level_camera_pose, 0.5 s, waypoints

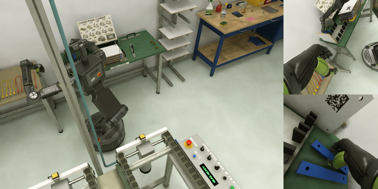R -923 1568 2132, -3 100 9, -95 0 -30, 24, tips 17 29 124, 21 68 125, 4 67 125, -13 66 122, -28 65 109. L -947 1273 1475, 0 100 1, -14 1 -99, 50, tips 15 -14 125, 21 -79 126, 4 -79 126, -13 -80 122, -28 -82 110. Base. Camera 2442, -1 73 68, 100 1 0
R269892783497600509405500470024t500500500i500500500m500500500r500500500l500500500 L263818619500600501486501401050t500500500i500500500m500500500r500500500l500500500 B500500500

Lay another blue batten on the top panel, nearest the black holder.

R270866783497600509405500470009t498523492i500485496m500494498r500496499 L263818619500600501486501401049
